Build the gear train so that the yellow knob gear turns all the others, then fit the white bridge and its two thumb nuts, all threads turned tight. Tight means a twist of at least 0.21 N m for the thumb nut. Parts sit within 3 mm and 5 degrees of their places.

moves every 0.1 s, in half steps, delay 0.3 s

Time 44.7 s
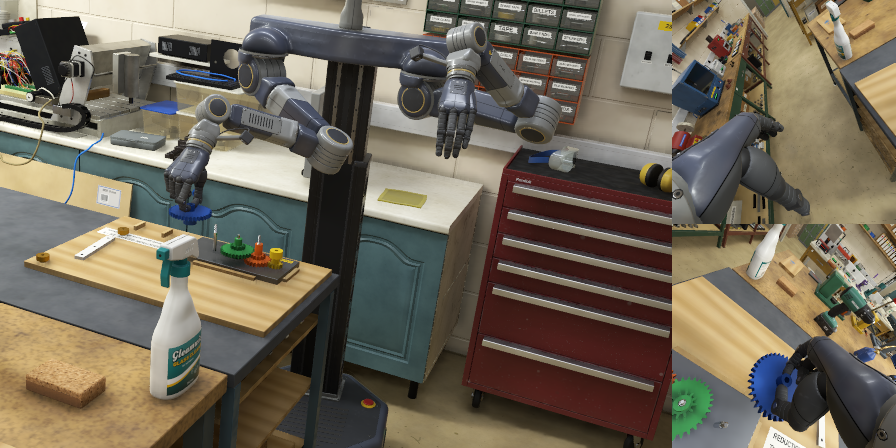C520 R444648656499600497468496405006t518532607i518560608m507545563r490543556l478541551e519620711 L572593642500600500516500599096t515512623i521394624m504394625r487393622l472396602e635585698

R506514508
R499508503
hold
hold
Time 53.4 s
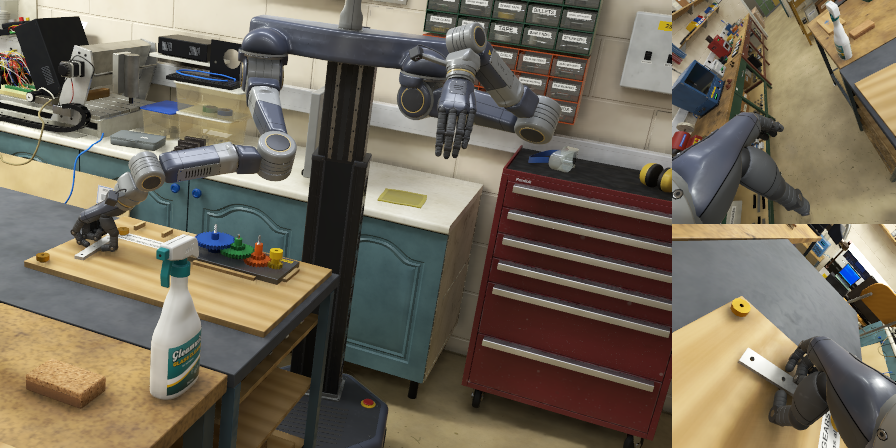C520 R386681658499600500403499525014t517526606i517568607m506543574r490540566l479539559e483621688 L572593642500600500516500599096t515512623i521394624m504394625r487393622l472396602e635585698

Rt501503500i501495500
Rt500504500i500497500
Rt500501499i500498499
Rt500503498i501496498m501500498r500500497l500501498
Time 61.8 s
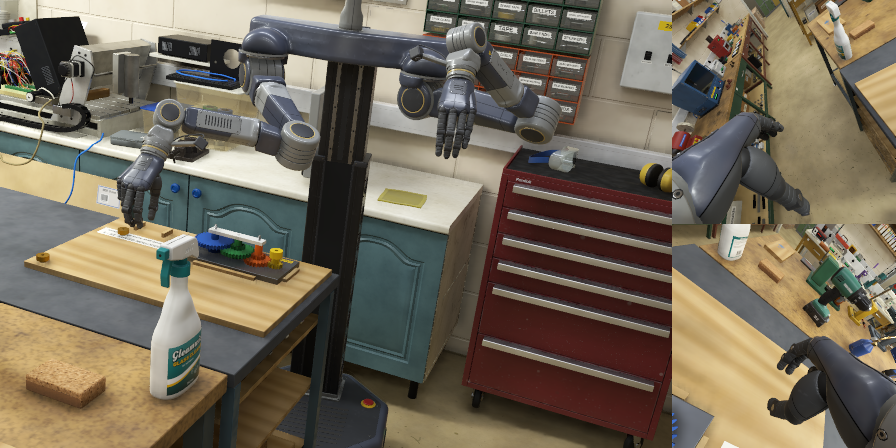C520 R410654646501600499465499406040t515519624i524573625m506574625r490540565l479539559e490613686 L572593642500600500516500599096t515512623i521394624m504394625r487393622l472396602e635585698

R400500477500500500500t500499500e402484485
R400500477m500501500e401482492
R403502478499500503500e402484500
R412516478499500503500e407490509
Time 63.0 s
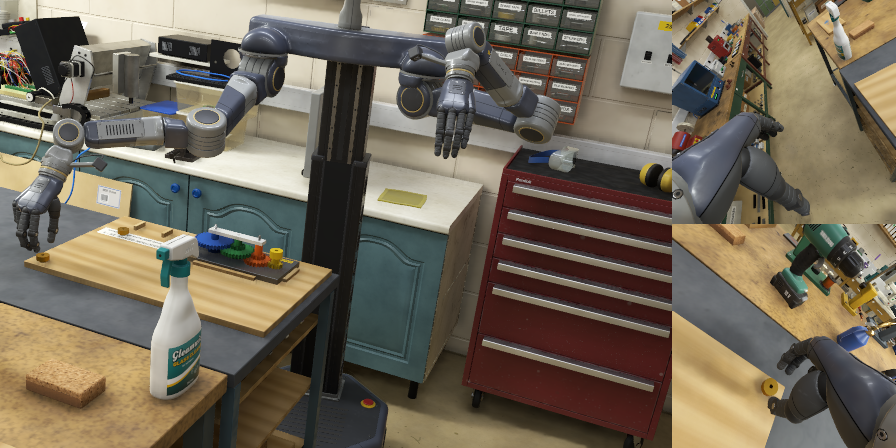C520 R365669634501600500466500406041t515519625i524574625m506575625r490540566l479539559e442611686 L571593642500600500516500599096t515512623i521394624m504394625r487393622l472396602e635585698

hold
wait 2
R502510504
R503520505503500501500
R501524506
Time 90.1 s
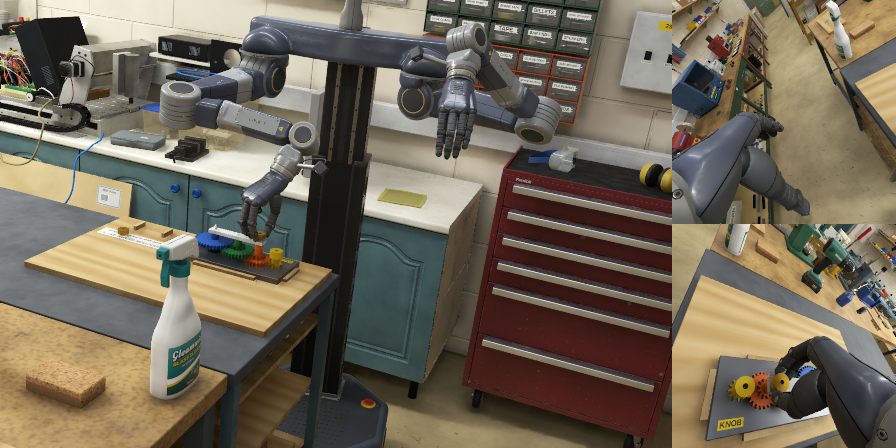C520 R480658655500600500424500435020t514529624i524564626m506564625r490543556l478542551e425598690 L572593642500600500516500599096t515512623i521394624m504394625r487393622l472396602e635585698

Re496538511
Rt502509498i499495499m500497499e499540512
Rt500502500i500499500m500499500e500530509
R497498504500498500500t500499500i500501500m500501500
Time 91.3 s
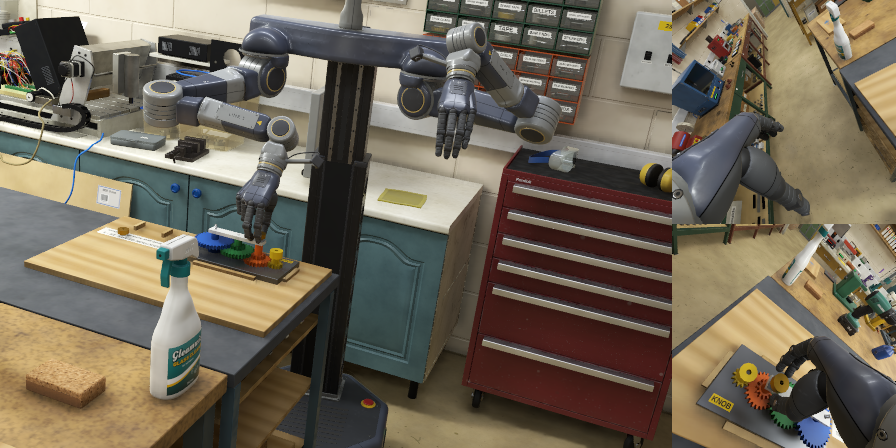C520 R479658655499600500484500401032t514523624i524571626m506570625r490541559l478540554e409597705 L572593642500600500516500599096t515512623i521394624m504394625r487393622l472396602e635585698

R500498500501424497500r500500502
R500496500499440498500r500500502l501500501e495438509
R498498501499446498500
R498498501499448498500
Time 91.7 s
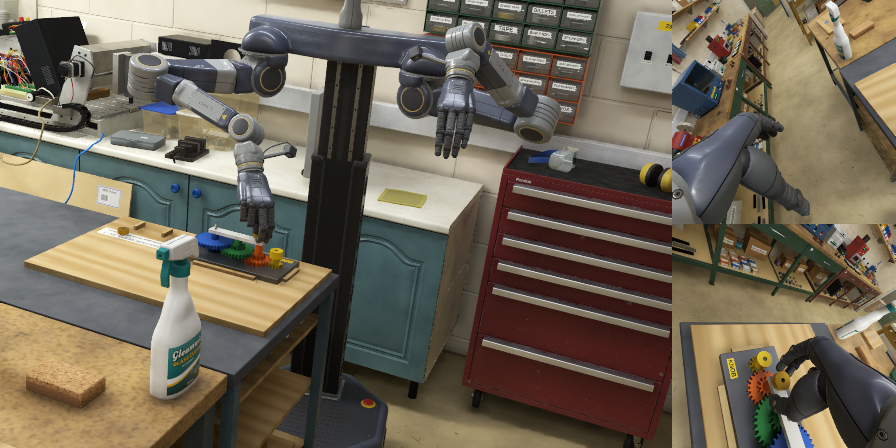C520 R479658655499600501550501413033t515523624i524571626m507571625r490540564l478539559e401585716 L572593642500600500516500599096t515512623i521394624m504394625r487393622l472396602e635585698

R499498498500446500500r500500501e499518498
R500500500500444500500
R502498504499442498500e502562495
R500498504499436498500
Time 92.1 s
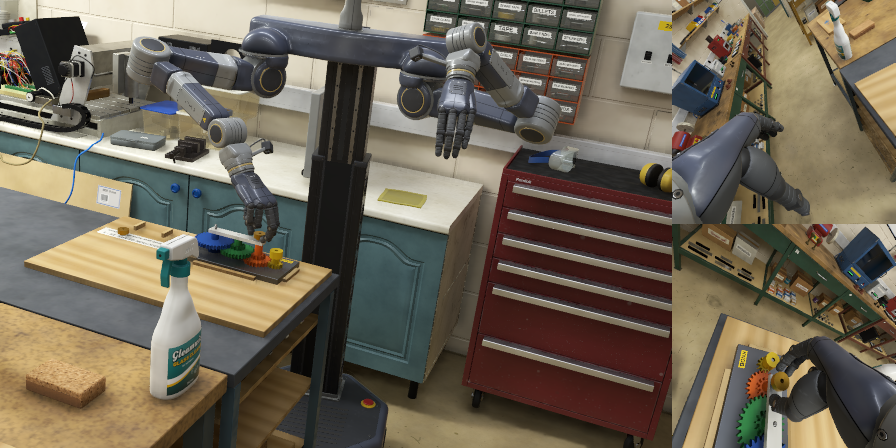C520 R479658655499600500580501440033t515523624i524571626m507571625r490540566l479539559e401580715 L572593642500600500516500599096t515512623i521394624m504394625r487393622l472396602e635585698

R501500502500418500500e527552463
R501500502499402503500
R503498501498396501500e557518429
R501500502500394500500
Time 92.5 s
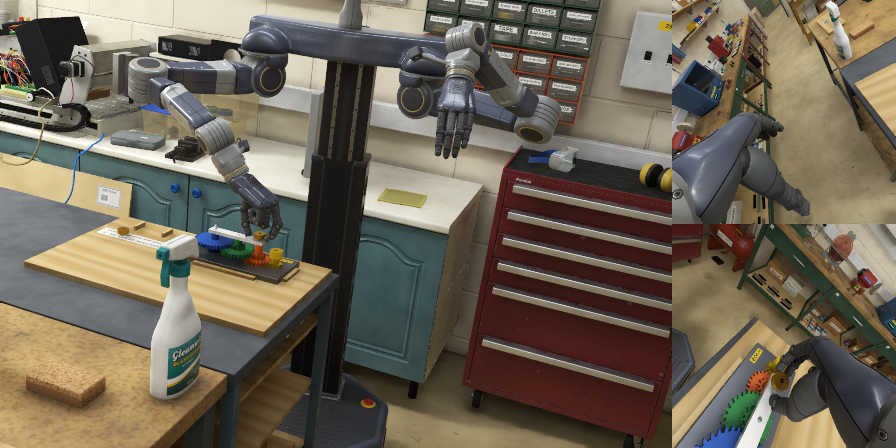C520 R479658655500600500600500497033t515523624i524571626m507571625r490540566l479539559e403593712 L571593642500600500516500599096t515512623i521394624m504394625r487393622l472396602e635585698

R501500502501394502500e580498422
R499500503499394503500
R499498503499394503500e585482437
R499498503499398503500
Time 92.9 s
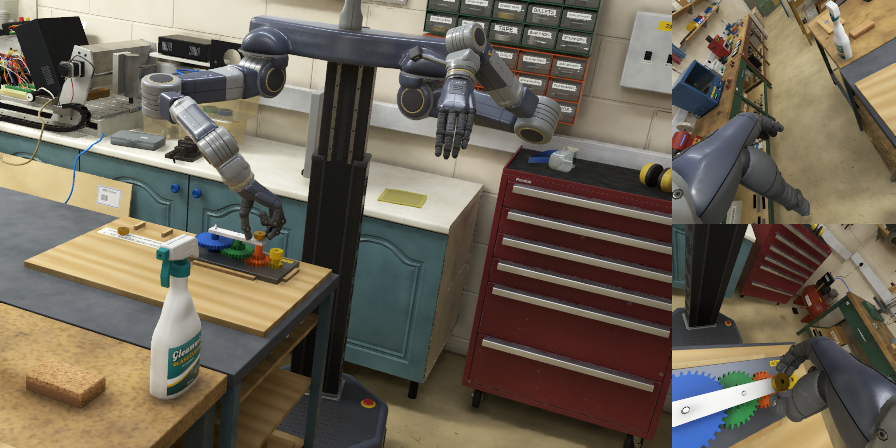C520 R479658655501600500578500562033t515523624i524571626m507571625r490540566l479539559e417595696 L572593642500600500516500599096t515512623i521394624m504394625r487393622l472396602e635585698

R499498503499412503500e568484461
R499500503501434502500
R498500501500466500500
hold
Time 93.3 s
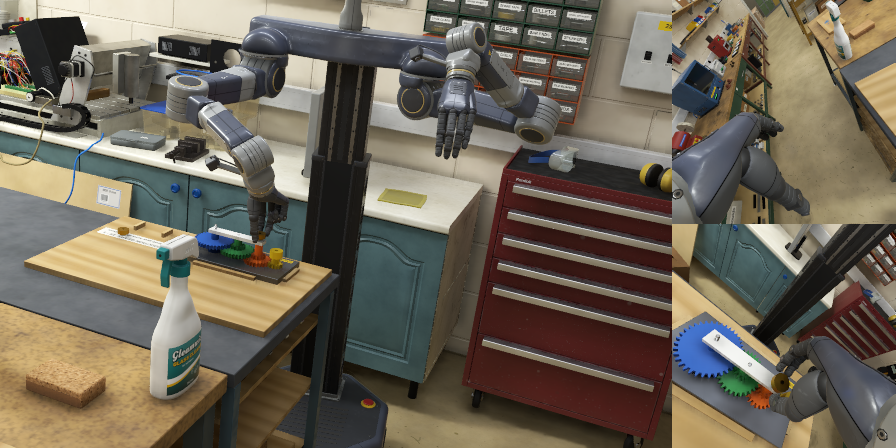C520 R479658655500600500514500599033t515523624i524571626m507571625r490540566l479539559e433592685 L572593642500600500516500599096t515512623i521394624m504394625r487393622l472396602e635585698

hold
R497498504
Rt500505500i499493499m500495500
hold
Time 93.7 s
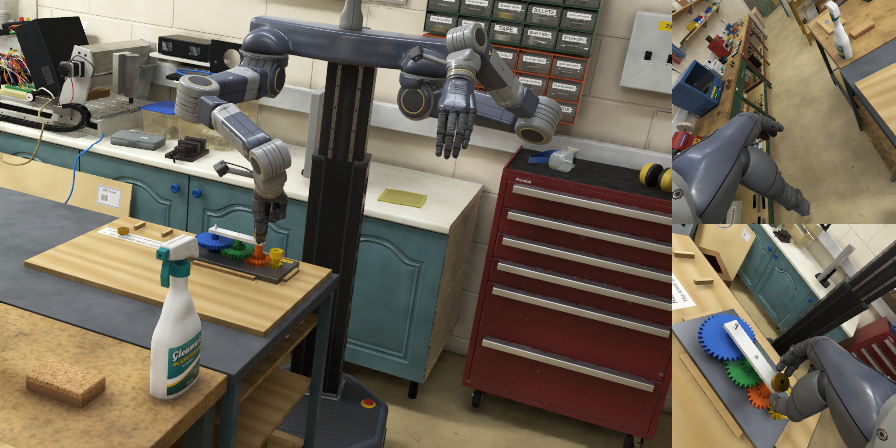C520 R479658655500600500499500600033t515523624i524571626m507571625r490540566l479539559e436592684 L572593642500600500516500599096t515512623i521394624m504394625r487393622l472396602e635585698

Rt500505500i500494500m500495500
R499500503t500504500i500501500m500495500
Rt500499500m500498500
Rt500505499i499497499r500500499
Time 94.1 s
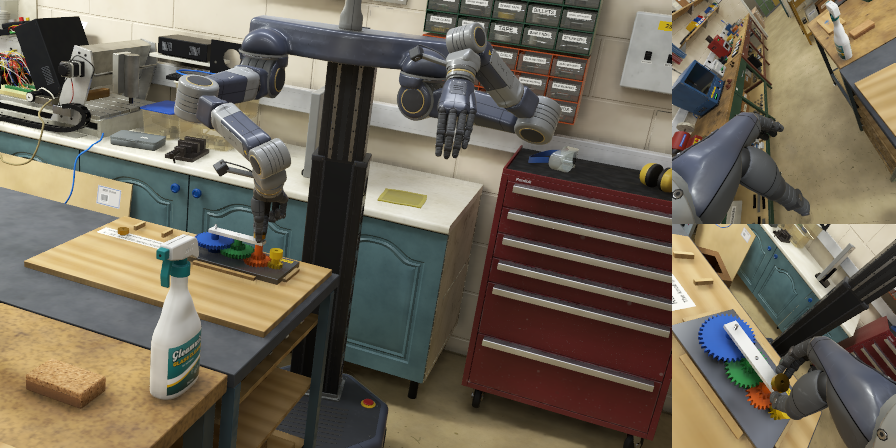C520 R479658655500600500499500600024t515527625i524566626m507566625r490540566l479539559e436591684 L572593642500600500516500599096t515512623i521394624m504394625r487393622l472396602e635585698

R499500503500504500500t501510497i499494499m499496498r500500497l500500497
R499498503500516500500t500507498i500496499m499498498
R497498504498536501500t501507498i500496499m500497498r500500497e478504510
R497498504498568501500t501508498m500496499r500500497l501501498e458506520
R497498504500594500500t502509498i499495499l501501498
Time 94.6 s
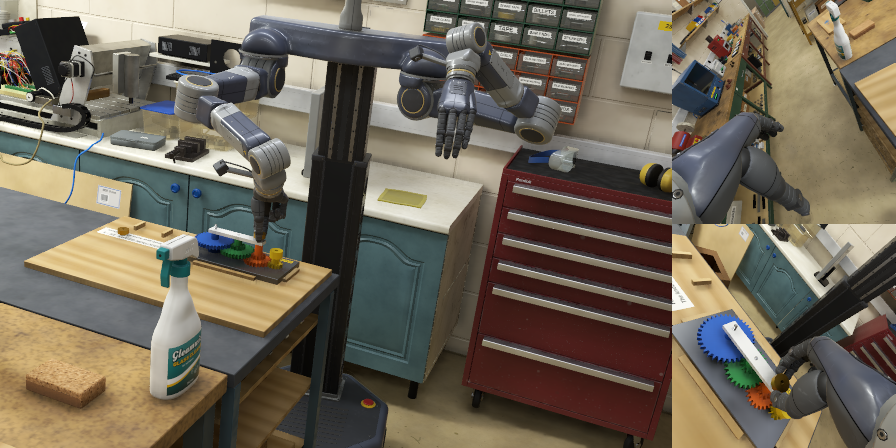C520 R479658655500600500505500600022t515528624i524565625m506566625r490540564l479539557e435592684 L572593642500600500516500599096t515512623i521394624m504394625r487393622l472396602e635585698

R497498504499604498500t502509498m500495499r500500497l501501498e424518550
R497498504499604498500m500496499l500500498e420508560
R497498504499604498500t502510498i499495499r500501497l500500498
R497500504499606498500t502511497i499494498m500494498l500500498e427504575
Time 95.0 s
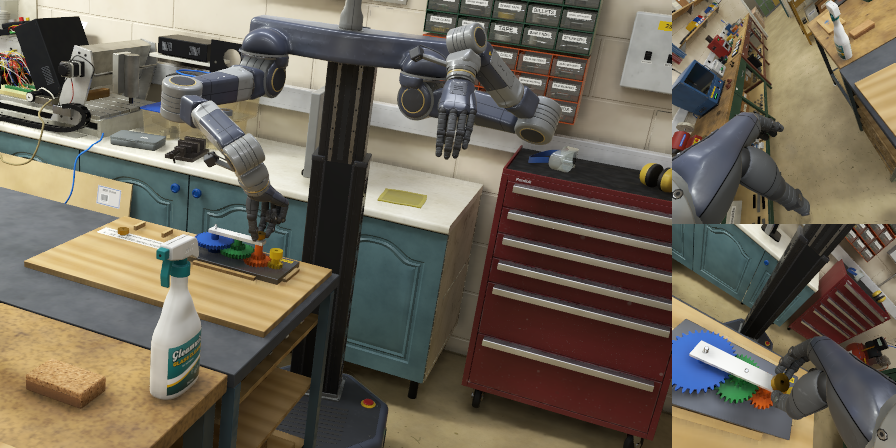C520 R479658655499600500564501577021t514529624i524565625m506565625r490540560l479540555e422594692 L572593642500600500516500599096t515512623i521394624m504394625r487393622l472396602e635585698

R497500504500606500500t503513496i499493498r500501498l500501498
R497498504498602501500e449472564
R499498503497590499500t503512497m500493497r499501499
R499500503497578499500r499501499l500501499e483430524 Le497500499
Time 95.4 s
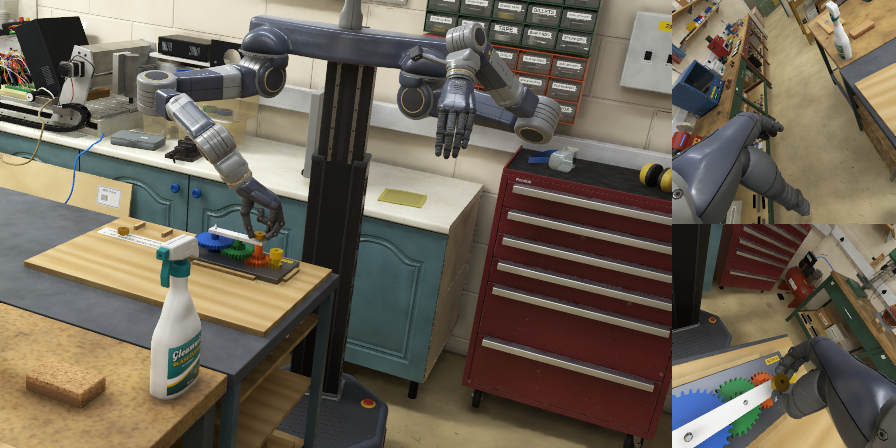C520 R479658655499600500600501507021t514530624i524565625m506566625r490541557l479541552e406594708 L572593642500600500516500599096t515512623i521394624m504394625r487393622l472396602e635585698

R499500503498568501500t502511497
R497500504500556500500m499494498r500501499e515410490
R499498503500546500500
R499498503500542500500e522446485
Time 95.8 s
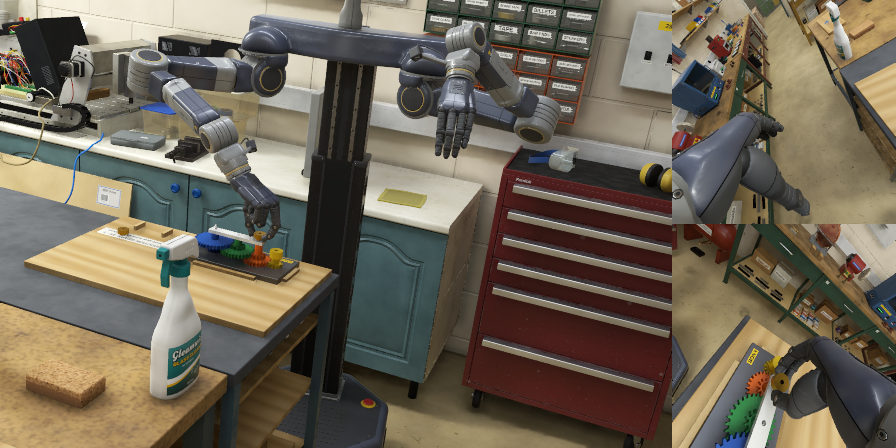C520 R479658655499600500585500448021t515530624i524565625m507565625r490542556l478542551e401580715 L572593642500600500516500599096t515512623i521394624m504394625r487393622l472396602e635585698

R498500505500542500500m500494498e503496496
R498500505500546500500t502507499i498495499m500496499
R498500505500558500500t503508498m500495498
R499500503500570500500t503510498i499493498
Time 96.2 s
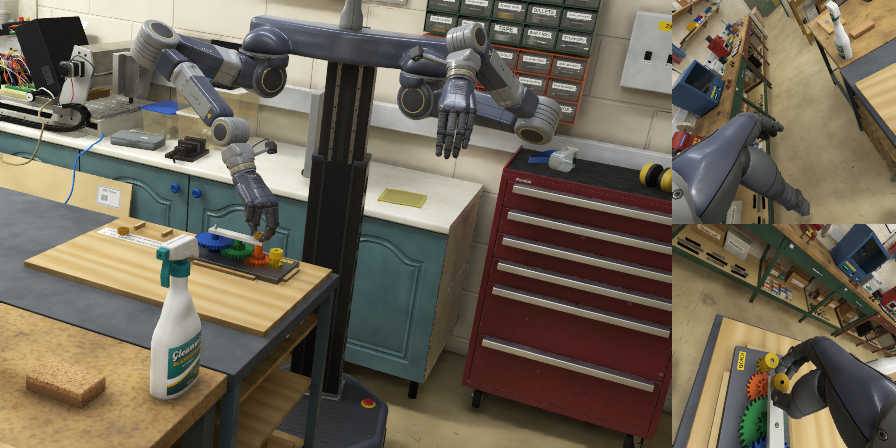C520 R479658655499600500564500423020t514530624i524565625m506565625r490543556l478542551e404569713 L572593642500600500516500599096t515512623i521394624m504394625r487393622l472396602e635585697

R499500503500580500500t503511497i499491498m500493498e517568465
R499500503500592500500t502511497
R500500500498602501500e562558426
R498500501501606502500
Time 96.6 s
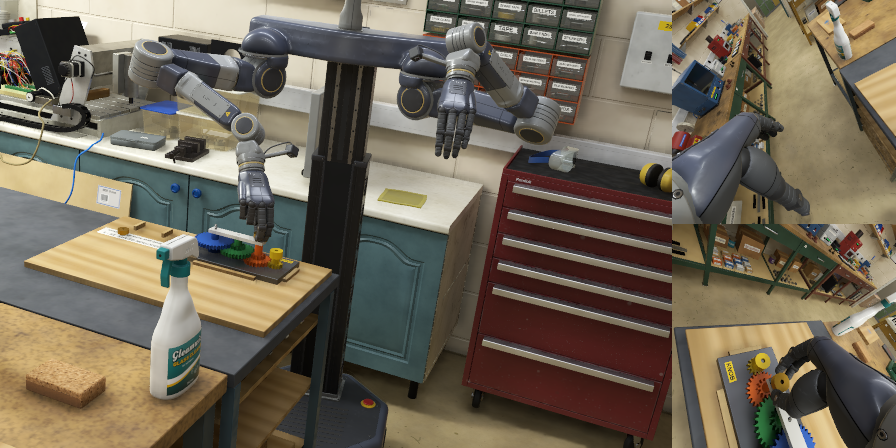C520 R479658655500600500518500402021t515530624i524565626m506565625r490543556l478542551e404583710 L572593642500600500516500599096t515512623i521394624m504394625r487393622l472396602e635585698

R499500503501600502500t501512497e582544430
R499500503501584502500
R500500504501560502500
R498498505501530502500
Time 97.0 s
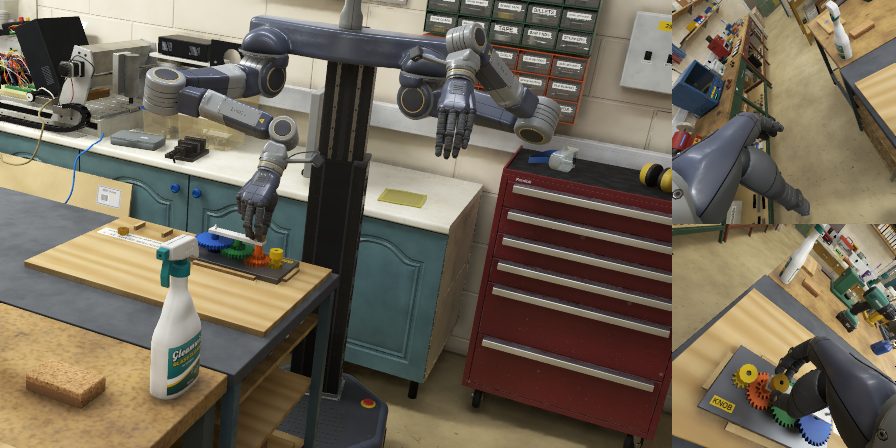C520 R480658655500600499445500417020t515529624i524564626m506564625r490543556l478542551e419594695 L572593642500600500516500599096t515512623i521394624m504394625r487393622l472396602e635585697

Rt503509497i499496498m501497498
Rt503508498
R497500504500500500500
Rt501505499i499497499m500498499
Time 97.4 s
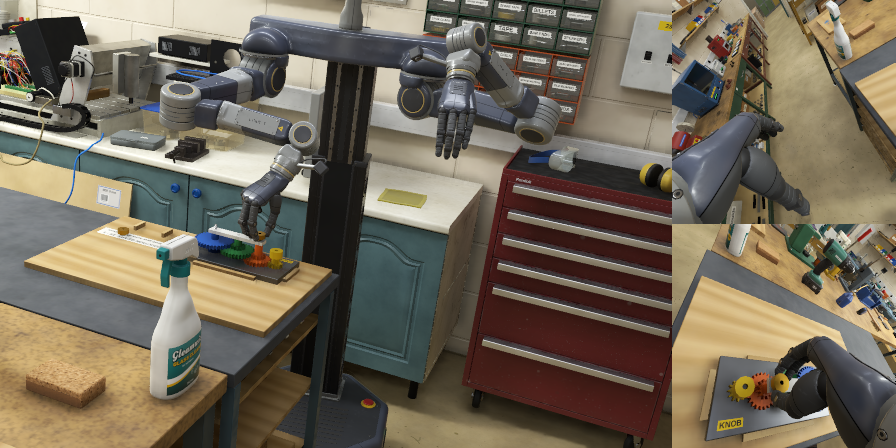C520 R480658655499600500424499435021t515529624i524564626m506564625r490543556l478542551e425598690 L572593642500600500516500599096t515512623i521394624m504394625r487393622l472396602e635585698

Rt499501500i500499500m500499500
R499498503500496500500t499499500i500501500m499501500
R499498503500484500500t500498500i500502500m500502500
R499500503500460500500t500497500i500503500m500504500e470478516
R496500502500428500500t500496500i500504500m500504500
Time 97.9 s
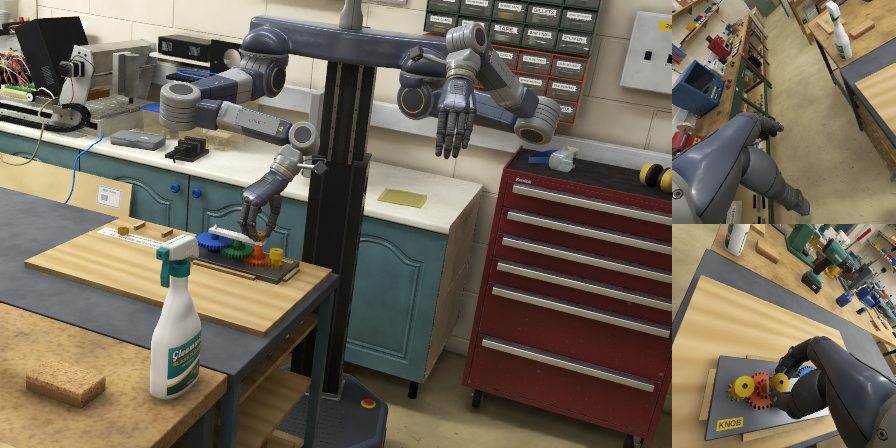C520 R480658655499600500425499434023t515528624i524566625m506566625r490543556l478542551e425598690 L572593642500600500516500599096t515512623i521394624m504394625r487393622l472396602e635585698

R497498504502404499500r500500501l500500501e420452560
R497498504502394499500r500500503l500498504e418446574
R497498504500396500500r500499504l500499503e427450579
R497498504499402498500r500498506l500499504e451440565
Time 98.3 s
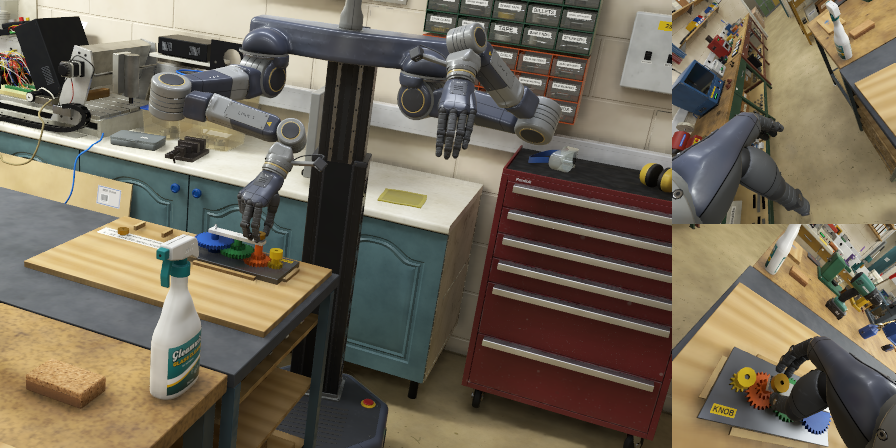C520 R480658655499600500466500406031t515524624i524570625m506570625r490543556l478542551e414591698 L572593642500600500516500599096t515512623i521394624m504394625r487393622l472396602e635585697

R499500503501408497500r500499504l500500503
R500498500499428498500r500501503l501498504e498426519
R500496500499448498500r500500502
R500498500499458498500r500500502l501499503e511458499
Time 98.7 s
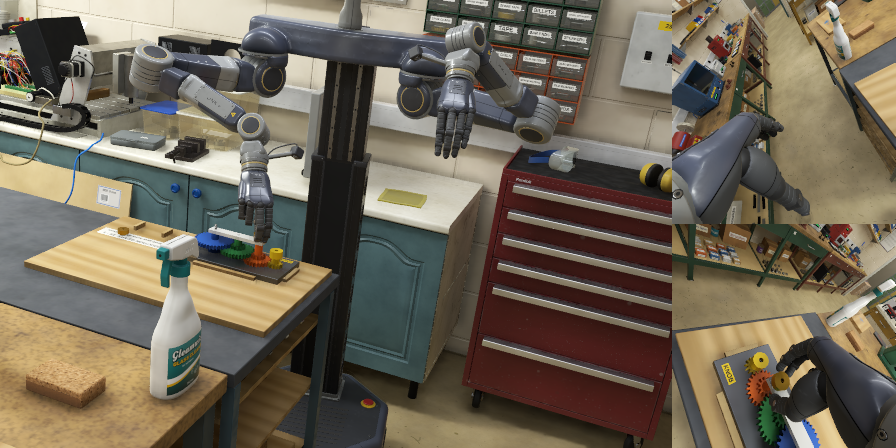C520 R479659656499600501540501408032t515523624i524570625m506570625r490541562l478541556e403577712 L571593642500600500516500599096t515512623i521394624m504394625r487393622l472396602e635585698

R499498498499460498500e501494502
R497498499500458500500r500499501
R498498501500452500500r500499501
R500500504500446500500
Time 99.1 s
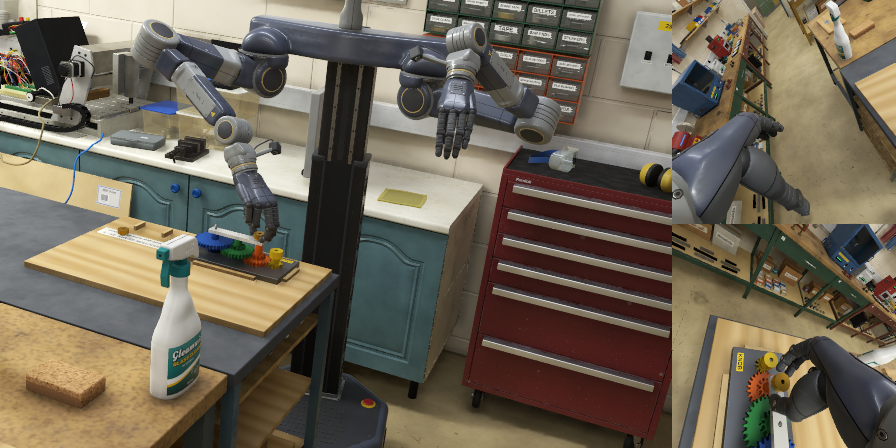C520 R479658655499600500569501428032t515523624i524570625m506570625r490541565l479539559e405568712 L572593642500600500516500599096t515512623i521394624m504394625r487393622l472396602e635585697

R500500504500444500500e492578502
R501500502500436500500
R501498502500416500500e525560464
R501498502500402500500e543536442
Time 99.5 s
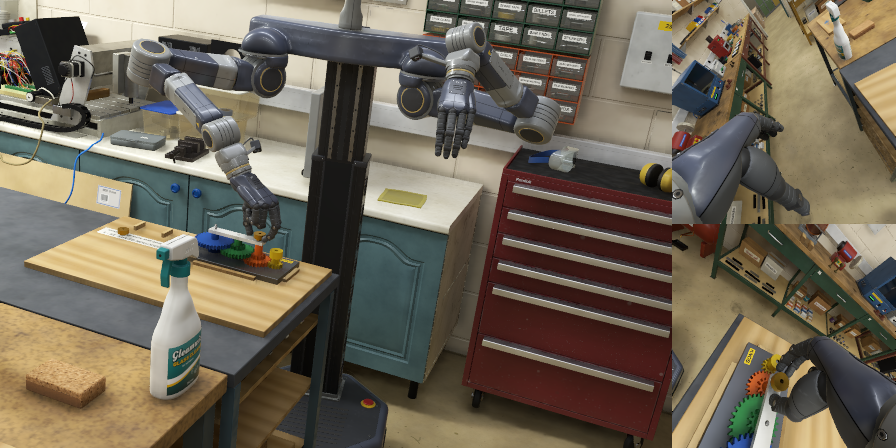C520 R479658655499600500591501459032t515523624i524570625m506570625r490540566l479539560e401583714 L571593642500600500516500599096t515512623i521394624m504394625r487393622l472396602e635585697

R501500502500396500500
R501500502500394500500e570514424
R501500502499392503500
R499500503499392503500e587490427
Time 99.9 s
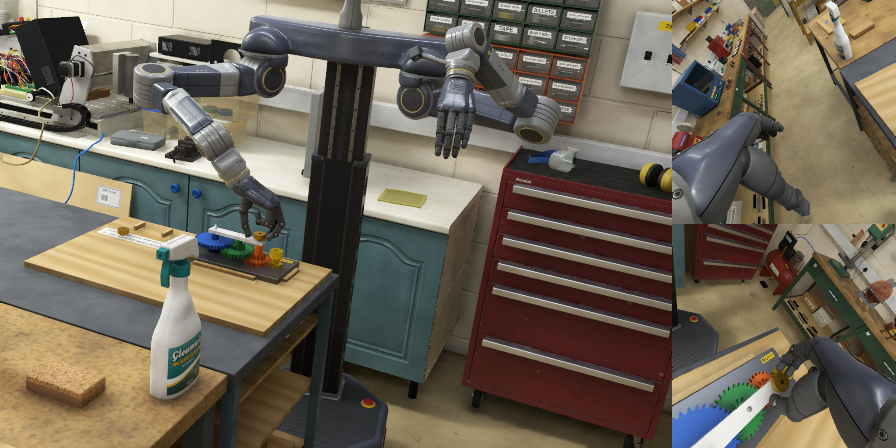C520 R479658655500600500596500528032t515523624i524570625m506570625r490540566l479539560e409593704 L572593642500600500516500599096t515512623i521394624m504394625r487393622l472396602e635585697

R499500503499394503500
R499498503499400503500e579484451
R499498503501416502500
R498498501501438502500
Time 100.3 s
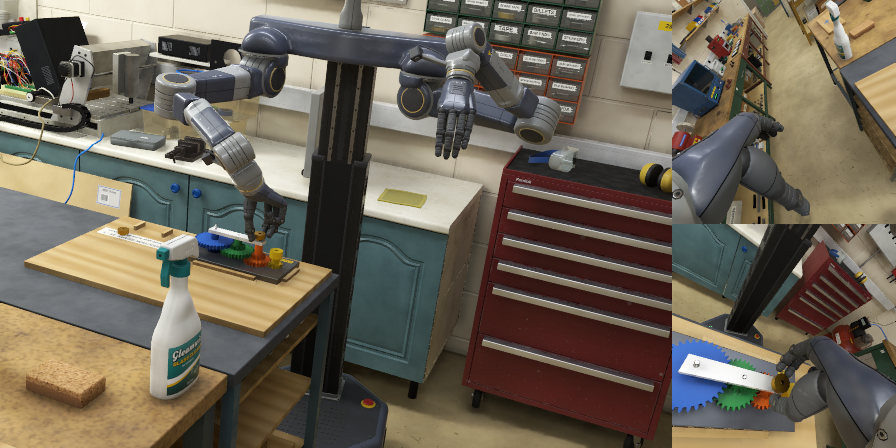C520 R479658655500600500545500589032t515523624i524570625m506570625r490540566l479539560e426592689 L572593642500600500516500599096t515512623i521394624m504394625r487393622l472396602e635585698

R496498502498468501500
hold
hold
hold
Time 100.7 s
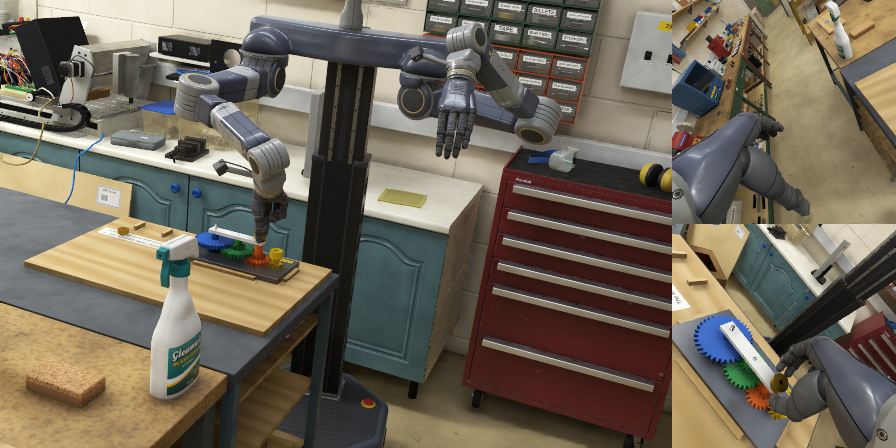C520 R480658655500600500499500600032t515523624i524570625m506570625r490540566l479539560e436591684 L572593642500600500516500599096t515512623i521394624m504394625r487393622l472396602e635585698

hold
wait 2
R499500503e504514498
Re501528502
Rt500505500i499495500m500496500
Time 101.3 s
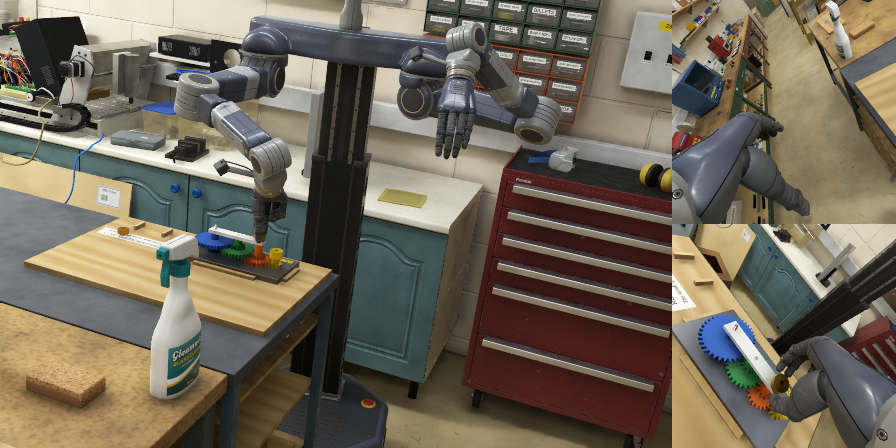C520 R479658655500600500499500600032t515523624i524570625m506570625r490540566l479539560e436590684 L572593642500600500516500599096t515512623i521394624m504394625r487393622l472396602e635585698

hold
Ri500495500m500496500
Rt500504500i500495500m500496500
Rt500499500i500499500m500496500
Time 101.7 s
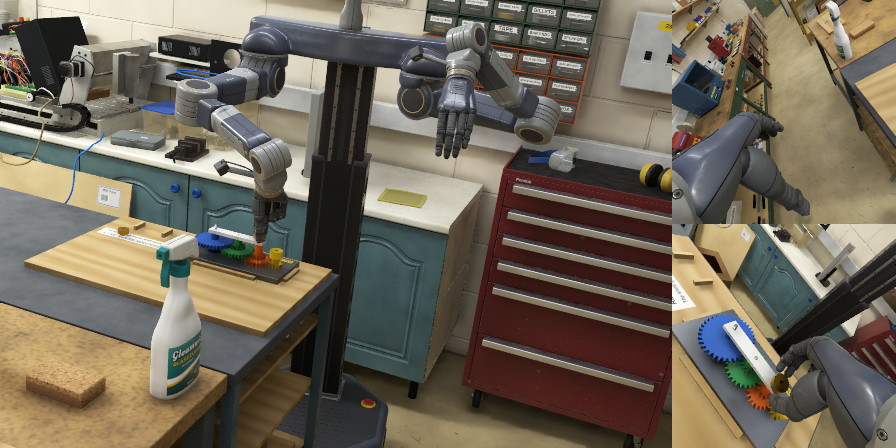C520 R479658655500600500499500600028t515526624i524568625m506568625r490540566l479539560e435594684 L572593642500600500516500599096t515512623i521394624m504394625r487393622l472396602e635585698

Rt500501500i500499500m501500500
R499500503500508500500t500507498i499497499m500499499l500500499
R500500500500522500500t501512497i499494498m500496498r500500497l500500497
R500500500502546499500t501513497i499493498m499495498l501500497e477508513
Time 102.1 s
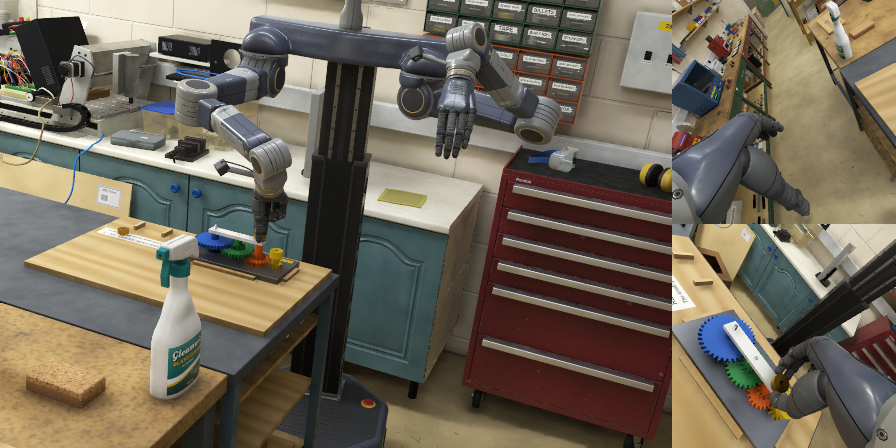C520 R479658655500600500499500600024t515526625i524565626m506565625r490540566l479539560e435594684 L572593642500600500516500599096t515512623i521394624m504394625r487393622l472396602e635585698

R499500503500576500500m499494498r500500497
R499500503500596500500t501512497i499492498r500500497l501501497e432520543
R497500504499604498500m500494498
R497500504499606498500t501513496r500500497l500500498
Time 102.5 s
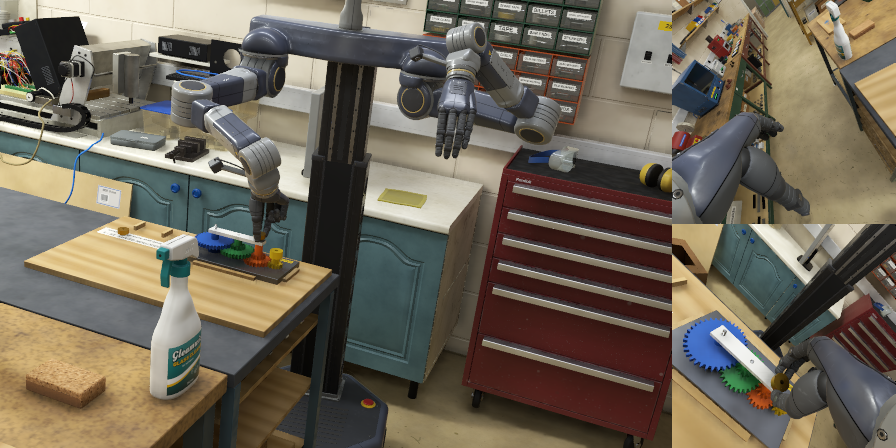C520 R479658655499600500535500594021t515529624i524565625m506565625r490540563l479539557e429596687 L572593642500600500516500599096t515512623i521394624m504394625r487393622l472396602e635585698

R499500503500604500500r500501497l500500498
R499500503500604500500e433512574
R499500503498606501500
R499500503500600500500t502513497r499501498l500501498e450486566
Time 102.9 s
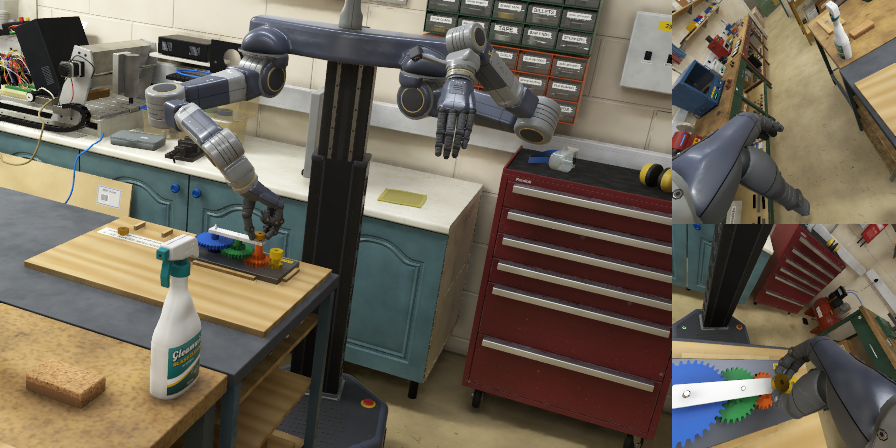C520 R479658655499600500591500541021t514529624i524564625m506565625r490540559l479540554e413602702 L572593642500600500516500599096t515512623i521394624m504394625r487393622l472396602e635585698

R499500503499588498500
R499500503498580501500
R499500503500574500500r500501499l500501499e485446514
R499500503500568500500
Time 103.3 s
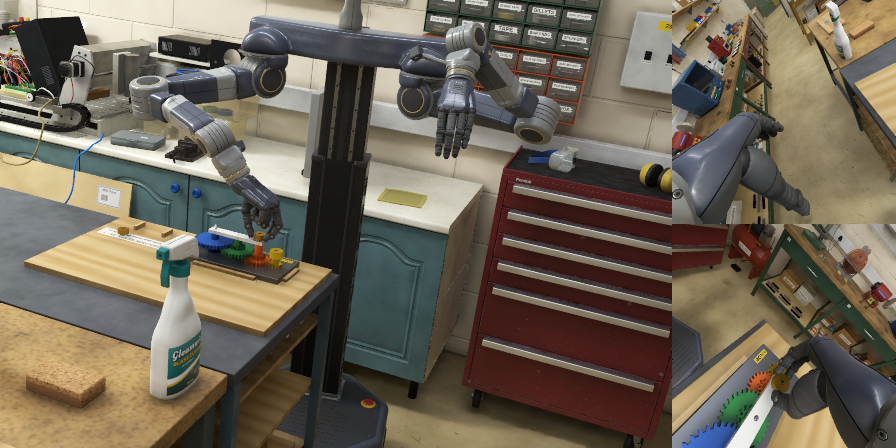C520 R479658655500600500595500468021t514529624i524564625m506565625r490542557l478541552e401599717 L572593642500600500516500599096t515512623i521394624m504394625r487393622l472396602e635585698

R499500503500562500500
R502502504500564500500
R501502502500570500500
R499500503500574500500t504513497i498492498r500501500e521544474
